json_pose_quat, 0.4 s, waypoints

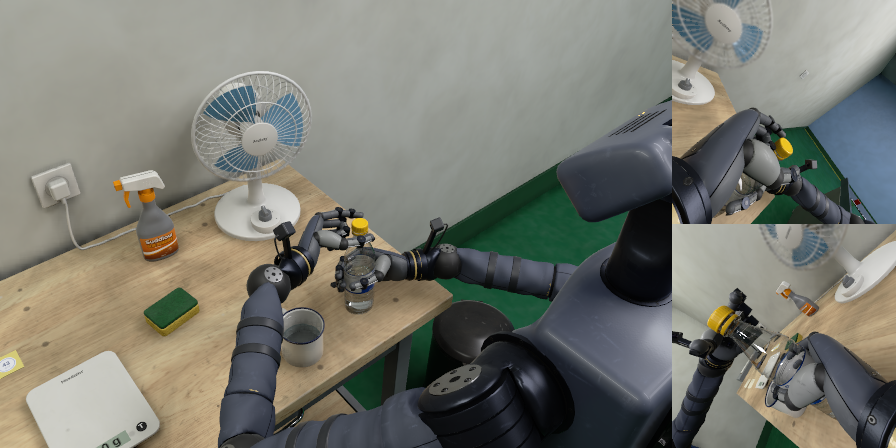R 525 29 971, -18 98 6, 98 18 -1, 15, tips 16 25 123, 20 61 124, 4 49 124, -13 55 121, -28 83 109. L 530 -12 1082, -39 -92 -10, -92 39 0, 31, tips 15 -15 124, 15 -79 125, 6 -43 74, -10 -41 65, -22 -39 59. Camera -119 570 1849, 59 -47 -66, -62 -78 0
{"right": {"position": [0.525, 0.029, 0.971], "rotation": [0.562, -0.442, -0.524, -0.463], "gripper": 0.015, "thumb": [0.016, 0.025, 0.123], "index": [0.020, 0.061, 0.124], "middle": [0.004, 0.049, 0.124], "ring": [-0.013, 0.055, 0.121], "little": [-0.028, 0.083, 0.109]}, "left": {"position": [0.530, -0.012, 1.082], "rotation": [0.561, 0.410, -0.616, 0.371], "gripper": 0.031, "thumb": [0.015, -0.015, 0.124], "index": [0.015, -0.079, 0.125], "middle": [0.006, -0.043, 0.074], "ring": [-0.010, -0.041, 0.065], "little": [-0.022, -0.039, 0.059]}}

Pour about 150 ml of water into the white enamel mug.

{"right": {"position": [0.538, 0.029, 0.972], "rotation": [0.483, -0.518, -0.451, -0.544], "gripper": 0.000, "thumb": [0.017, 0.044, 0.118], "index": [0.021, 0.052, 0.122], "middle": [0.005, 0.045, 0.122], "ring": [-0.013, 0.054, 0.120], "little": [-0.027, 0.083, 0.109]}, "left": {"position": [0.529, -0.016, 1.086], "rotation": [0.504, 0.493, -0.548, 0.450], "gripper": 0.032, "index": [0.015, -0.080, 0.125], "ring": [-0.010, -0.040, 0.066], "little": [-0.021, -0.039, 0.059]}}
